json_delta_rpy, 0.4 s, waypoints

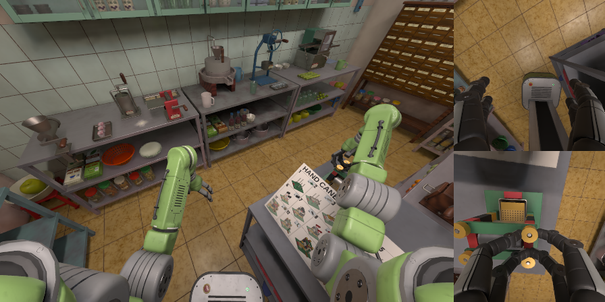R 544 -514 173, -1 -2 -100, 81 59 -2, 18, tips 18 -16 146, 18 18 146, -18 5 146, -18 -4 145. L 435 148 88, 0 0 -100, 0 -100 0, 126, tips 18 74 147, 18 -74 147, -18 -74 147, -18 74 147. Base. Camera 115 -1 711, 69 1 -72, 1 -100 0

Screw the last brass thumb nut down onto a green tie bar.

{"right": {"position": {"x": -17.0, "y": -1.3, "z": 0.3}, "rotation": {"roll": 0.0, "pitch": -0.6, "yaw": -54.3}, "grip": 0.02, "thumb": {"thumb_x": 0.7, "thumb_y": 31.5, "thumb_z": -18.6}, "index": {"index_x": 0.0, "index_y": -43.2, "index_z": -27.8}, "middle": {"middle_x": 0.0, "middle_y": -41.3, "middle_z": -33.1}, "ring": {"ring_x": 0.0, "ring_y": 39.6, "ring_z": -32.4}}, "left": {"position": {"x": -0.2, "y": 0.0, "z": 0.0}, "rotation": {"roll": 0.0, "pitch": -0.1, "yaw": 0.0}}}
